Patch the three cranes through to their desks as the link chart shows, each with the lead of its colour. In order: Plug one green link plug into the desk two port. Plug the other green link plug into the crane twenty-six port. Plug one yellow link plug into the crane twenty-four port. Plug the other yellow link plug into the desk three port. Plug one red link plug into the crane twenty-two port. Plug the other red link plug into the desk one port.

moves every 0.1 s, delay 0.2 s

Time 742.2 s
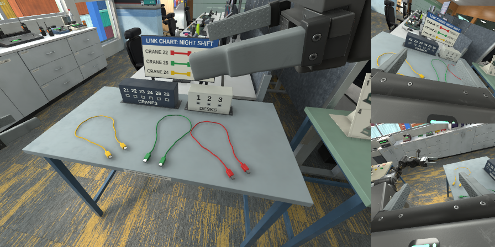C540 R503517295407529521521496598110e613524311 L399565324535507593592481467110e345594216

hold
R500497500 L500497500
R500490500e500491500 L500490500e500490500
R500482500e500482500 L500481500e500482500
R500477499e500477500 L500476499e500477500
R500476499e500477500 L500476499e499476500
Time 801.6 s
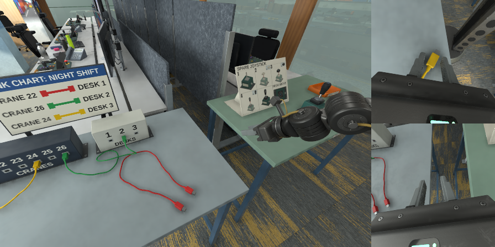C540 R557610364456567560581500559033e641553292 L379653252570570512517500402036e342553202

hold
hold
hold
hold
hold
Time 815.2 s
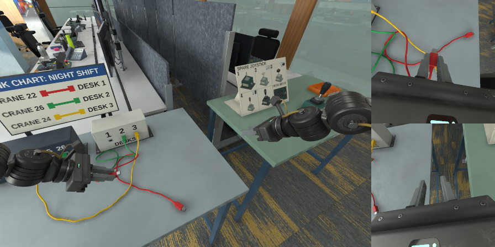C540 R557610364456567560581500559033e641553292 L428629326563568538552500415017e344558257

L442501501500476500500
L441502500500476500500
L441501500500476500500
L441501500500476501500
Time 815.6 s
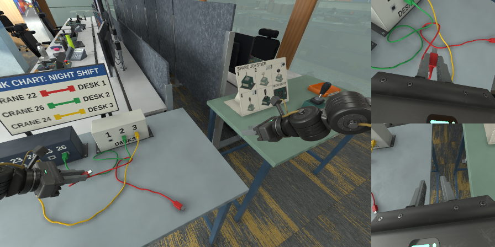C540 R557610364456567560581500559033e641553292 L406629326548568556576500435017e340560241

L440501499500476501500
L441501499500476500500
L441501498500476500500
L440501498500476501500
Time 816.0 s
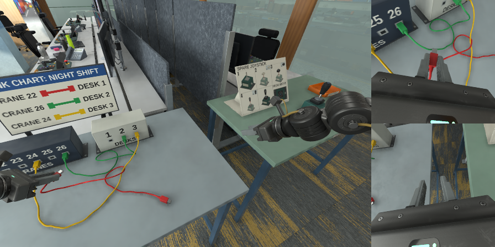C540 R557610364456567560581500559033e641553292 L381630325525568569594500465017e339563224

L441501498500476501500
L439501497500476500500e502503489
L439502497500476500500e502503494
L441505499500476501500e501501502
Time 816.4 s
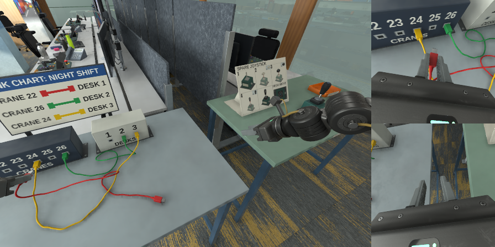C540 R557610364456567560581500559033e641553292 L355630324500568573600500500017e339563216

L450512506500477501500
L460520513500480501500
L475521515499486501500
L488515512500492500500
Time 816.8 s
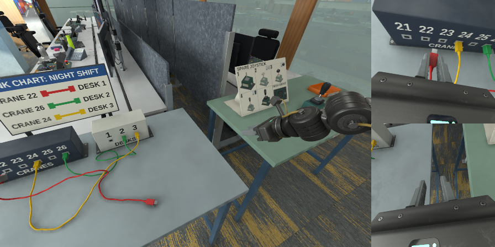C540 R557610364456567560581500559033e641553292 L332634325475568569594499534017e339564217

L497508506500497500500
hold
hold
hold
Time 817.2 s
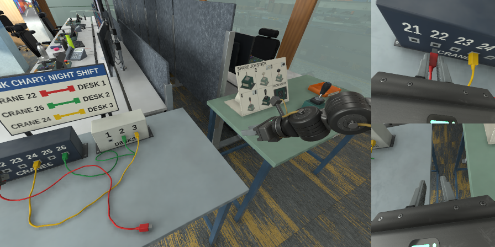C540 R557611364456567560581500559033e641553292 L326640329468568566590500544017e339563226

hold
hold
hold
hold
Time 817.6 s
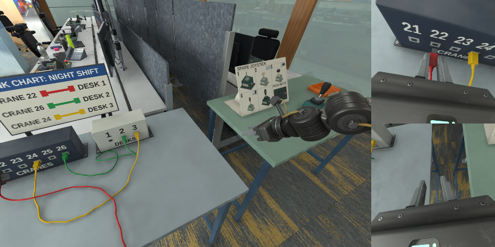C540 R557610364456567560581500559033e641553292 L326640329468568566590500543017e339563226

hold
hold
hold
hold
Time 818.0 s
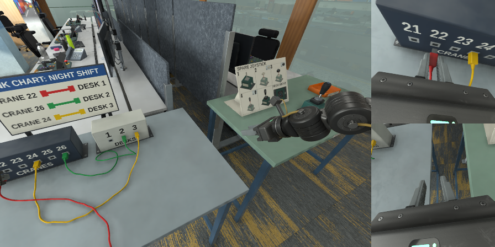C540 R557610364456567560581500559033e641553292 L326640329468568566590500543017e339563227

hold
hold
hold
hold
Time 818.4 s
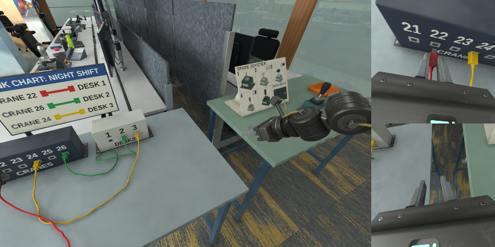C540 R557610364456567560581500559033e641553292 L326640329468568566590500543017e339563227

hold
hold
hold
hold
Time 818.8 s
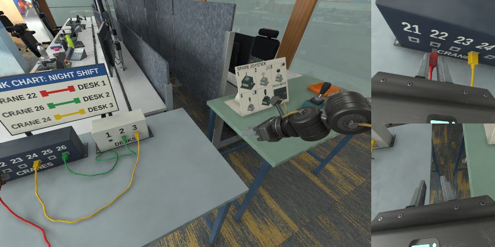C540 R557610364456567560581500559033e641553292 L326640329468568566590500543017e339563227

hold
hold
hold
L499500501501500501500
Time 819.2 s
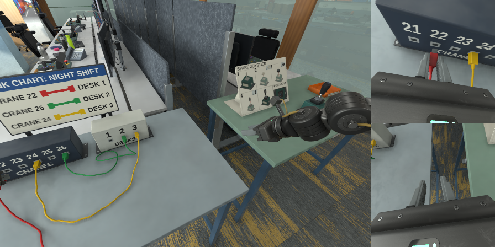C540 R557610364456567560581500559033e641553292 L326640329468568566590500543017e339563227

L498501503
L498501505501499500500
L497500506
L497500507
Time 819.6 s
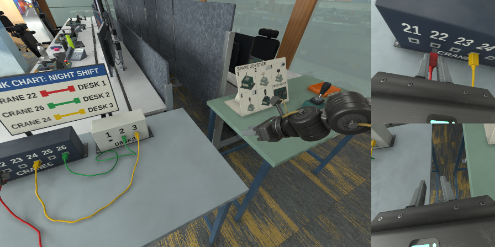C540 R557610364456567560581500559033e641553292 L326640330468567566590500544017e339563227

L497500507
L496499508
L496499509
L495500510
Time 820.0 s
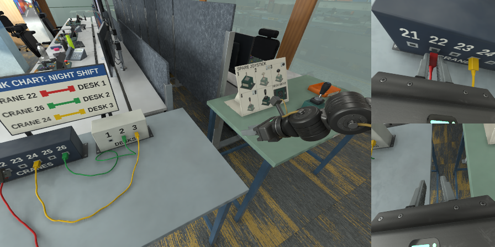C540 R557610364456567560581500559033e641553292 L325640332467567566590500544017e339563230

L495500510501500501500
L495500509
hold
L498500502
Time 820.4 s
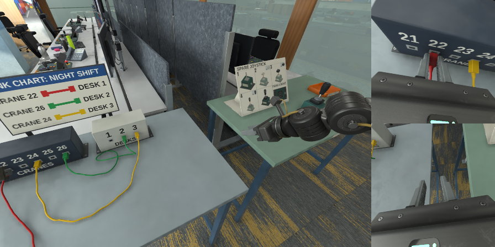C540 R557610364456567560581500559033e641553293 L323640335468568566590500544017e338563233

L500500499
L501500498
hold
hold
